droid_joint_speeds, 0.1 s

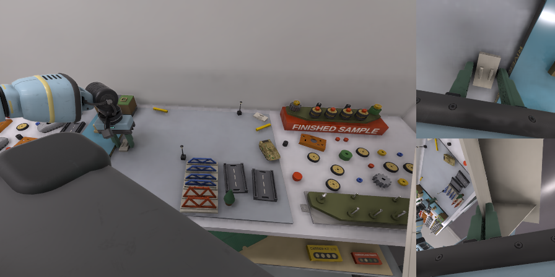R joints 128 62 -83 79 -56 101 -146, 479 -365 1256, 5 51 -86, -7 -86 -51, 3. L joints 89 86 -97 94 -92 66 -141, 366 569 872, 1 -2 -100, -52 85 -2, 40. Torso joints 481. Base. Head 33 46. Camera 128 44 1403, 58 38 -72, 54 -84 0

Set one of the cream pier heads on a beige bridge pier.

[0.00, 0.00, 0.00, 0.00, 0.00, 0.00, 0.00, 0.97, 0.00, 0.00, 0.00, 0.00, 0.00, 0.00, 0.00, 0.66, 0.000, 0.000, 0.000, 0.00, 0.00, 0.00]
